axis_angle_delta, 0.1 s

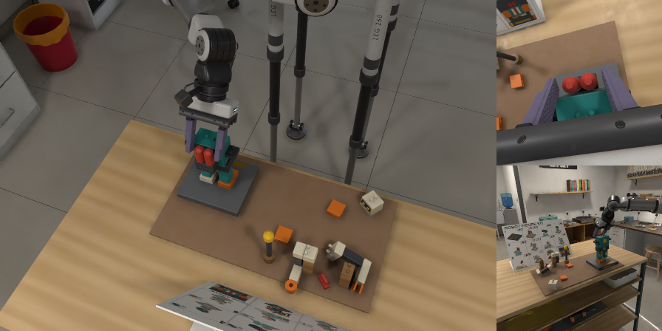R 752 -77 194, 52 2 -85, 1 -100 -2, 56. Base. Camera 1264 283 1025, -51 -26 -82, -39 92 -5

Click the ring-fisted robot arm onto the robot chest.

position: -0.3 0.1 1.4; rotation: 0.00 0.00 1.00 0.5
base: 0.0 0.0 0.0
